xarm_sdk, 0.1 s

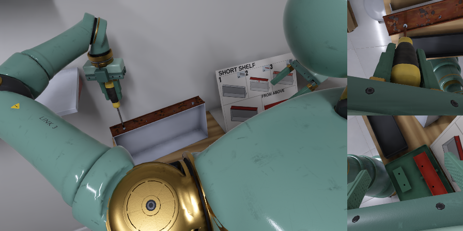R 397 -254 1146, 13 65 -75, 98 -20 0, 110. L 508 309 1190, 0 0 -100, -27 -96 0, 29. Base. Camera -80 230 1568, 74 -15 -66, -25 -97 -7
right.set_servo_cartesian([397.0, -254.2, 1145.6, -179.9, -41.5, 78.4])
right.set_gripper_position(850)
left.set_servo_cartesian([507.9, 308.8, 1189.7, -180.0, 0.1, -15.6])
left.set_gripper_position(224)
base.move(0.0, 0.0, 0.0)

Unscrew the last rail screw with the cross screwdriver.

right.set_servo_cartesian([397.1, -254.5, 1145.5, -179.9, -41.5, 78.4])
left.set_servo_cartesian([507.7, 308.1, 1190.2, -180.1, -0.3, -45.1])
left.set_gripper_position(1)
